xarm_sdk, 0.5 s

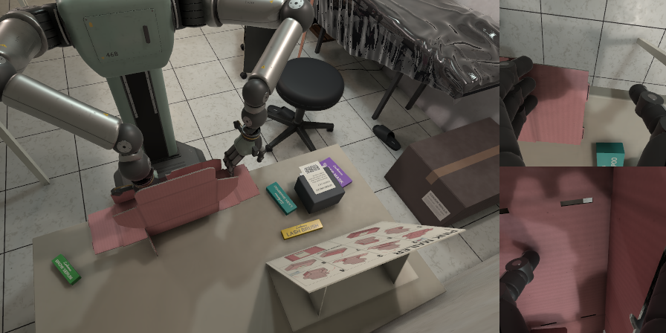R 519 -55 29, -15 8 -98, -99 -3 15, 93, tips 0 -56 145, 23 54 146, 0 55 147, -23 55 147. L 491 267 25, 1 -7 -100, -3 100 -7, 100, tips 0 60 145, 23 -58 147, 0 -58 147, -23 -58 146. Base. Camera 1057 -25 898, -51 28 -81, 39 92 7
right.set_servo_cartesian([519.1, -54.9, 28.6, 171.3, 4.8, -88.9])
right.set_gripper_position(629)
right.move_thumb(0.0, -56.4, 144.8)
right.move_index(23.0, 54.1, 146.5)
right.move_middle(0.0, 54.6, 146.9)
right.move_ring(-23.0, 54.9, 146.9)
left.set_servo_cartesian([490.7, 266.6, 24.9, -176.1, 0.2, -178.1])
left.set_gripper_position(675)
left.move_thumb(0.0, 59.9, 144.6)
left.move_index(23.0, -58.0, 146.6)
left.move_middle(0.0, -58.0, 146.9)
left.move_ring(-23.0, -58.2, 146.4)
base.move(0.0, 0.0, 0.0)

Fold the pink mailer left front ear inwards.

right.set_servo_cartesian([516.0, -56.6, 13.7, 167.7, 4.7, -88.9])
right.set_gripper_position(642)
right.move_thumb(0.0, -60.2, 145.2)
right.move_index(23.0, 53.5, 147.1)
right.move_middle(0.0, 53.2, 147.5)
right.move_ring(-23.0, 53.1, 147.1)
left.set_servo_cartesian([415.4, 230.4, 23.8, -176.2, -0.2, -178.2])
left.set_gripper_position(677)
left.move_thumb(0.0, 60.3, 144.4)
left.move_index(23.0, -57.5, 146.5)
left.move_middle(0.0, -57.3, 146.5)
left.move_ring(-23.0, -58.3, 146.2)
base.move(0.0, -0.2, 0.0)
